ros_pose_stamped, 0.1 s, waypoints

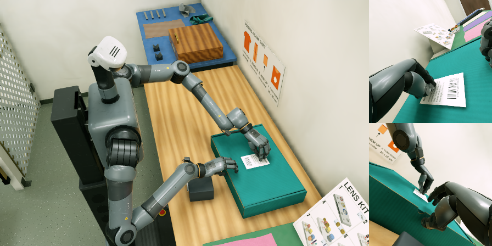R 483 -131 96, 66 0 -75, 75 -1 66, 45, tips 17 16 123, 26 77 124, 6 78 125, -15 78 121. L 648 -105 99, 15 -35 -92, -49 79 -38, 0, tips 15 -47 121, 24 -52 125, 6 -51 124, -13 -51 121. Base. Camera 163 -934 1214, 12 72 -69, 97 -22 -6
right_pose: {position: {x: 0.4832, y: -0.1313, z: 0.0959}, orientation: {x: 0.664, y: 0.659, z: 0.250, w: 0.248}}
right_gripper: {position: 0.0452}
right_thumb: {thumb_x: 0.0165, thumb_y: 0.0159, thumb_z: 0.1235}
right_index: {index_x: 0.0263, index_y: 0.0775, index_z: 0.1243}
right_middle: {middle_x: 0.0056, middle_y: 0.0778, middle_z: 0.1245}
right_ring: {ring_x: -0.0153, ring_y: 0.0777, ring_z: 0.1209}
left_pose: {position: {x: 0.6482, y: -0.1053, z: 0.0991}, orientation: {x: -0.264, y: 0.945, z: -0.192, w: 0.026}}
left_gripper: {position: 0.0000}
left_thumb: {thumb_x: 0.0154, thumb_y: -0.0465, thumb_z: 0.1210}
left_index: {index_x: 0.0239, index_y: -0.0517, index_z: 0.1249}
left_middle: {middle_x: 0.0056, middle_y: -0.0513, middle_z: 0.1240}
left_ring: {ring_x: -0.0130, ring_y: -0.0515, ring_z: 0.1210}
base: {forward: 0.0000, left: 0.0000, turn_left: 0.000}

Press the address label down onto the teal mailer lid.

right_pose: {position: {x: 0.4835, y: -0.1322, z: 0.0945}, orientation: {x: 0.665, y: 0.659, z: 0.250, w: 0.248}}
right_gripper: {position: 0.0450}
right_thumb: {thumb_x: 0.0167, thumb_y: 0.0160, thumb_z: 0.1235}
right_index: {index_x: 0.0259, index_y: 0.0767, index_z: 0.1243}
right_middle: {middle_x: 0.0056, middle_y: 0.0771, middle_z: 0.1244}
right_ring: {ring_x: -0.0149, ring_y: 0.0770, ring_z: 0.1209}
left_pose: {position: {x: 0.6374, y: -0.1079, z: 0.0891}, orientation: {x: -0.266, y: 0.945, z: -0.191, w: 0.020}}
left_thumb: {thumb_x: 0.0205, thumb_y: -0.0696, thumb_z: 0.1089}
left_index: {index_x: 0.0229, index_y: -0.0336, index_z: 0.1155}
left_middle: {middle_x: 0.0056, middle_y: -0.0431, middle_z: 0.1204}
left_ring: {ring_x: -0.0134, ring_y: -0.0522, ring_z: 0.1210}
base: {forward: 0.0007, left: 0.0000, turn_left: 0.000}
